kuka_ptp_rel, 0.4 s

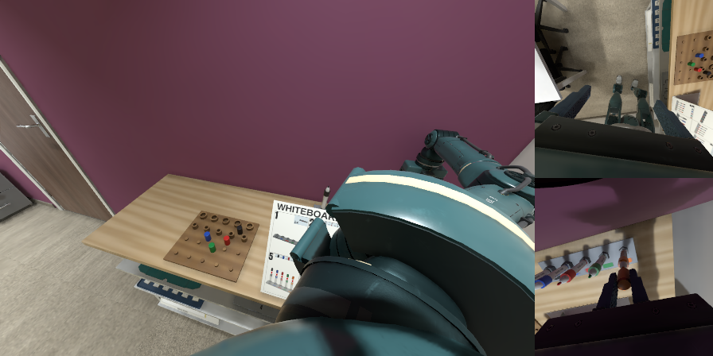R joints 106 123 -99 50 81 -88 -3, -21 -791 195, 1 0 -100, -94 -35 -1, 21. L joints 125 38 -97 105 -60 97 -113, 393 140 443, 0 0 -100, 0 -100 0, 110. Torso joints 486. Base. Head -52 36. Camera 83 -69 630, 50 -64 -59, -79 -62 0

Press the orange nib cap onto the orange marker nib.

R: PTP_REL {A1 0.85, A2 -0.45, A3 -1.18, A4 -0.82, A5 0.02, A6 0.62, A7 -0.20}
R: GRIP(11.5)
L: PTP_REL {A1 -0.01, A2 -0.05, A3 -0.01, A4 -0.06, A5 0.00, A6 0.00, A7 -0.01}
